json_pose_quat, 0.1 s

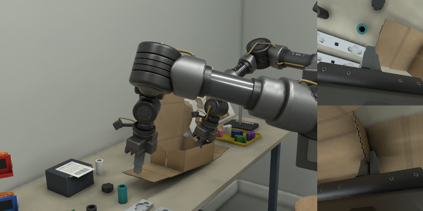R 597 -88 20, 34 18 -92, 1 -98 -19, 2. L 570 310 112, 22 0 -97, 11 -99 2, 0. Base. Camera -123 1111 607, 58 -77 -27, -80 -60 -3
{"right": {"position": [0.597, -0.088, 0.020], "rotation": [0.092, -0.981, 0.013, -0.171], "gripper": 0.002}, "left": {"position": [0.570, 0.310, 0.112], "rotation": [0.005, 0.992, 0.057, 0.112], "gripper": 0.000}, "base": [0.000, 0.000, 0.000]}

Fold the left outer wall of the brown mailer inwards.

{"right": {"position": [0.597, -0.088, 0.019], "rotation": [0.094, -0.981, 0.013, -0.170], "gripper": 0.000}, "left": {"position": [0.569, 0.321, 0.085], "rotation": [0.002, 0.993, 0.007, 0.121]}}
